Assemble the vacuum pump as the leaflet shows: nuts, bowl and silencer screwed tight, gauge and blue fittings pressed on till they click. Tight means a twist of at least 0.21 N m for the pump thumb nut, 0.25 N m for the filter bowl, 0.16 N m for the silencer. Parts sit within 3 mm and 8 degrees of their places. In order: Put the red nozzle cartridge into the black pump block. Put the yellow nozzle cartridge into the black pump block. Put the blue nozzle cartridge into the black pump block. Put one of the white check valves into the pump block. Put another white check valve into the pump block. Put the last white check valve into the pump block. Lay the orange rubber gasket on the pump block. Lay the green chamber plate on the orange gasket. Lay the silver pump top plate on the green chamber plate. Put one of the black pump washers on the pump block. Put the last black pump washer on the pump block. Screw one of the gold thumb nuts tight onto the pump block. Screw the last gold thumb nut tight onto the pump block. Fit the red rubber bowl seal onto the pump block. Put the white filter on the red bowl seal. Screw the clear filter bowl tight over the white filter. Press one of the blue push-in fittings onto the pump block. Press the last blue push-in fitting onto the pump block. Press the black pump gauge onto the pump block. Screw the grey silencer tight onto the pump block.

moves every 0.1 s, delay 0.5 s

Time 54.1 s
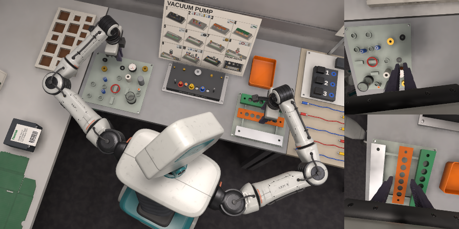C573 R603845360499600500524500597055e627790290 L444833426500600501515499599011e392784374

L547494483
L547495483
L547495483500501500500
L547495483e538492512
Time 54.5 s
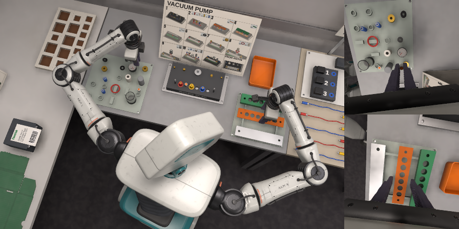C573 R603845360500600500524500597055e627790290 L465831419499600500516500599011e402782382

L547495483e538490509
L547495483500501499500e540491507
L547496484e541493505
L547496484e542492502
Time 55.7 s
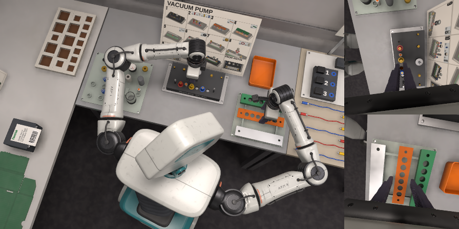C573 R604845360499600500524500597055e627790290 L528827395500600500519500598011e456774394

hold
hold
L500505500
L500511500
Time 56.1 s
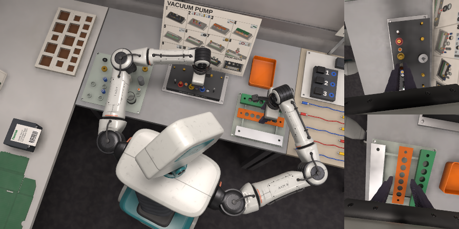C573 R603845360499600500524500597055e627790290 L530839395500600500519500598011e456780395

L500511500
L500507500
L500506500
L500506500e500499500
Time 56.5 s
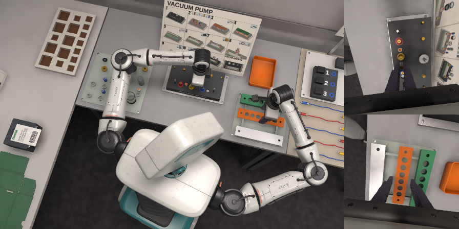C573 R603845360499600500524500597055e627790290 L530840395500600500519500598011e456780395

L500504500
hold
hold
L500500500500500500510
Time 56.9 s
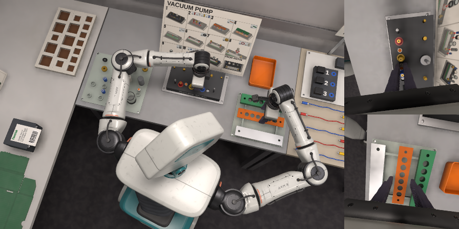C573 R603845360499600500524500597055e627790290 L530844395500600500519500598011e456782395

hold
hold
hold
hold
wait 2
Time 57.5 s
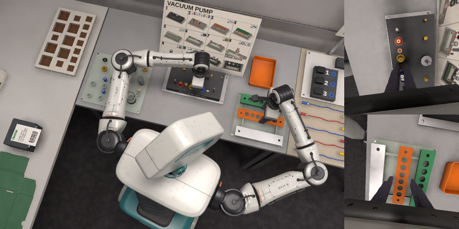C573 R603845360499600500524500597055e627790290 L531845395500600500519500598011e455781395

hold
L500488500
L497476500500498500508
L486471500500493500500
L472473499500487501500
L461481500500484500500
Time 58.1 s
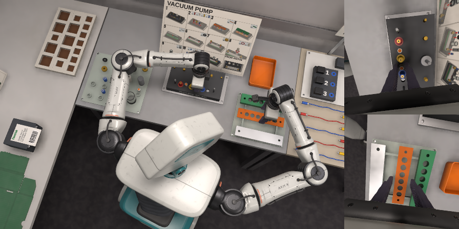C573 R603845360499600500524500597055e627790290 L530845395500600500519500598021e455781395

L455490500499483500500
L453496500499483501500e455499496
L453499499499483501500e456499493
L452499499500483501500e454502490
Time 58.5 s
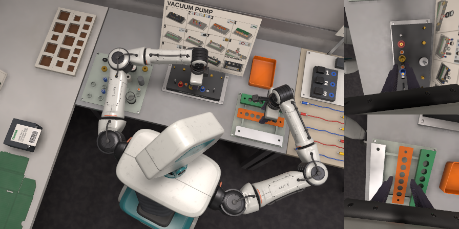C573 R604845360499600500524500597055e627790290 L526835395500600500512500599029e453778395

L452499499500483501500e455503487
L453499499499484500500e457504484
L453500500499484500500e458505481
L453500500499483501500
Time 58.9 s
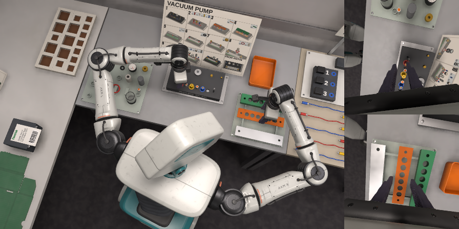C573 R603845360499600500524500597055e627790290 L507831394500600500486500599029e435776394

L453502499499483501500
L458507500500485501500
L465513500500487501500
L479517500500491501500
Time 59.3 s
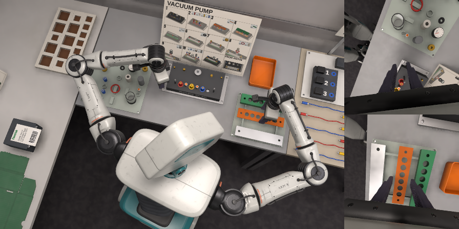C573 R604845360499600500524500597055e627790290 L486831394501600500461500592029e414777388

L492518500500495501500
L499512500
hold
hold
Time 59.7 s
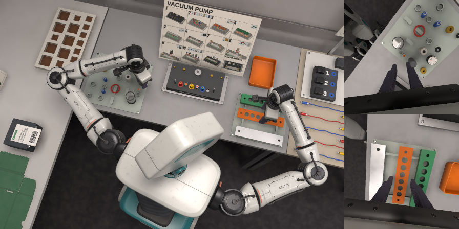C573 R603845360499600500524500597055e627790290 L466833394501600500440500580029e397781377

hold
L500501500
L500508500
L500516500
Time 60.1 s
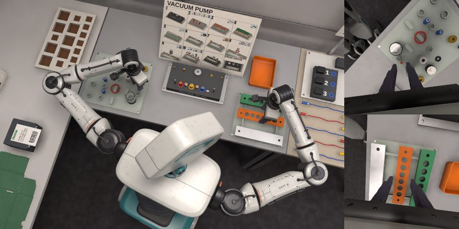C573 R604845360499600500524500597055e627790290 L463839394500600500435500576029e392784373

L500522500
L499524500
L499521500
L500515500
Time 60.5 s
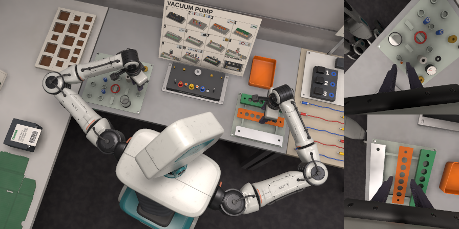C573 R604845360499600500524500597055e627790290 L463839394500600500435500576029e392784374

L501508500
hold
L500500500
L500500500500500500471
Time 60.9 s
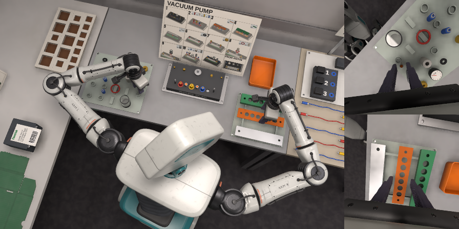C573 R603845360499600500524500597055e627790290 L463849394500600500435500576029e391787373

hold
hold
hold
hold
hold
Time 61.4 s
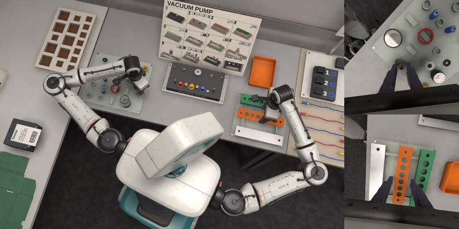C573 R603845360499600500524500597055e627790290 L463852394500600500435500576029e391788373

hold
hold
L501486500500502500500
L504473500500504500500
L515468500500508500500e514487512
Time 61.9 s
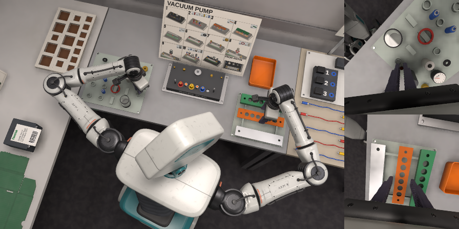C573 R603845360499600500524500597055e627790290 L463852394500600500435500576011e391788373

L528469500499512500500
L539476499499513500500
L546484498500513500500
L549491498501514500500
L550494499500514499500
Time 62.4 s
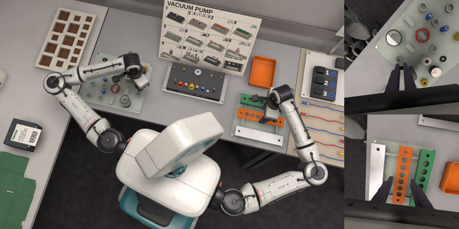C573 R603845360499600500524500597055e627790290 L464844394500600500438500579011e392786374

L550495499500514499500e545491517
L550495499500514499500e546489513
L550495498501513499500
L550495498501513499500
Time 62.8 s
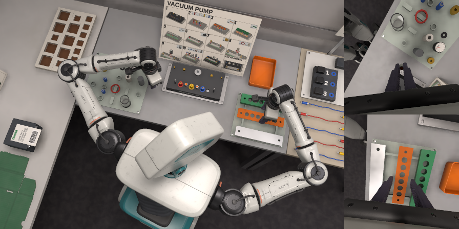C573 R603845360500600500524500597055e627790290 L482835393499600500456500590011e406780384

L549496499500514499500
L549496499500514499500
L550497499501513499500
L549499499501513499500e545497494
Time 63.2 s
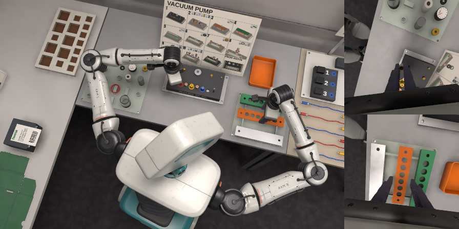C573 R603845360500600500524500597055e627790290 L504832393499600499476500597011e428776392

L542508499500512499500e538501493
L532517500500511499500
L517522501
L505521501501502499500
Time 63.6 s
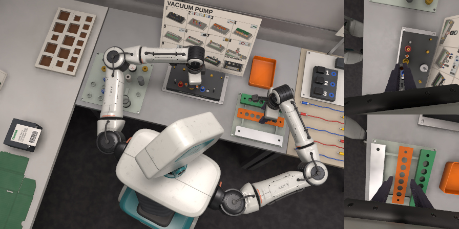C573 R603845360500600500524500597055e627790290 L526831392499600499497501600011e450775394

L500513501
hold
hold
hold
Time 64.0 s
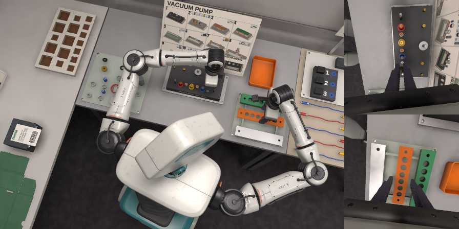C573 R604845360499600500524500597055e627790290 L543835391499600499514501599011e468775391

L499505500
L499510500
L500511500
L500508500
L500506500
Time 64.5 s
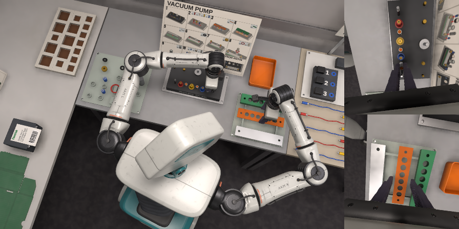C573 R603845360499600500524500597055e627790290 L543840392500600500515500599011e468779392

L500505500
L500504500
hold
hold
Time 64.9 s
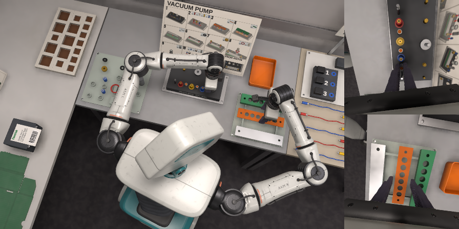C573 R603845360499600500524500597055e627790290 L543843392500600500515500599011e468780392

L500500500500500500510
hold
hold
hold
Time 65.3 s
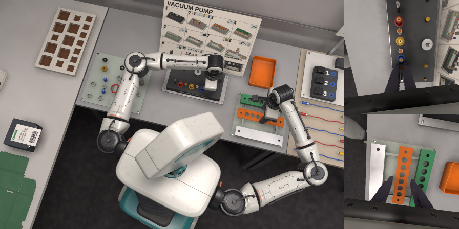C573 R603845360499600500524500597055e627790290 L543845392500600500514500599011e468781392

hold
hold
R500509500 L499486500
R500517500 L496473501500500500519
R500519499 L483470506e484484502
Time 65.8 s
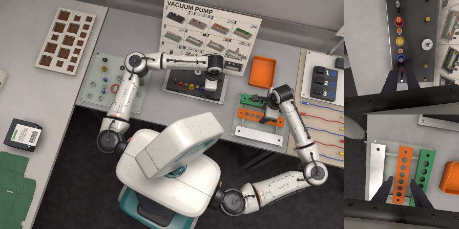C573 R603845360499600500524500597055e627790290 L543845392500600500514500599021e468781392

R500516500500501500460 L467475510e469486505
R500509500500501500460 L456484514e459492506
R500503500500500500460 L452493516
L450499516
R500500500500500500460 L450500516
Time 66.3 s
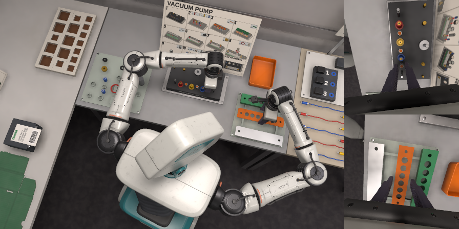C573 R604850360499600500524500597055e627791290 L542838392500600500515500599021e467779392

R500500500500500500490 L450501516
R500500500500500500490 L450501516e455502493
R500500500500500500490 L451500516
L451500516
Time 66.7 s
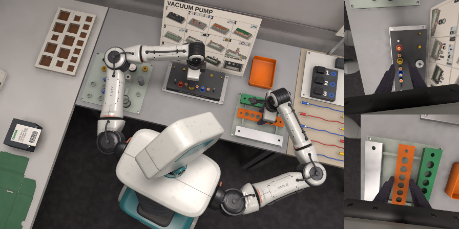C573 R604853360499600500524500597046e627793289 L522832398501600500514500599040e450775394

L451500516
L450500516
L450501516
L450501515
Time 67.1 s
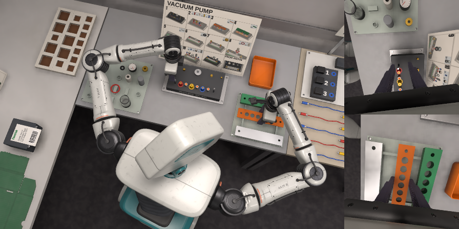C573 R604853360499600500524500597045e627793289 L500832406501600500514500599040e429778393

L450500516e469503480
L451500516
L451502516
L453507515
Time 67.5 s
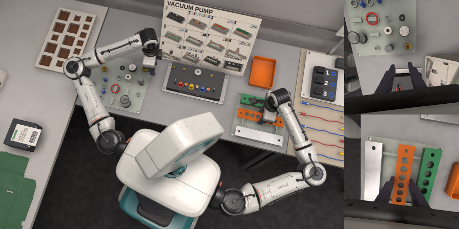C573 R604853360499600500524500597045e627793289 L478832413501600500515500599040e411780387

L462517512
L474526509
L487528505
L497524501
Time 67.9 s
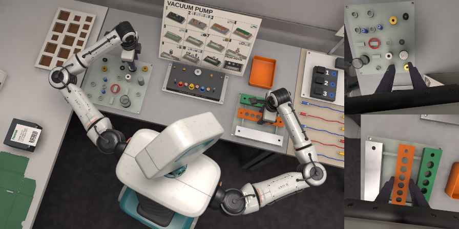C573 R604853360499600500524500597045e627793289 L456832420501600500515500599040e398783379

L500514500
hold
hold
hold
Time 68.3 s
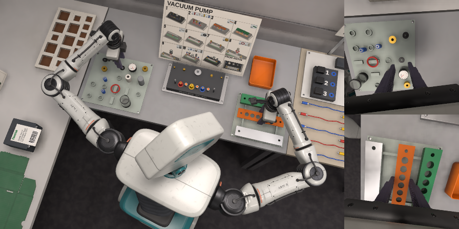C573 R604853360499600500524500597045e627793289 L441841424500600500514500599040e390786372

R499486500
R497473501
R489465505
R479464510
R468471515
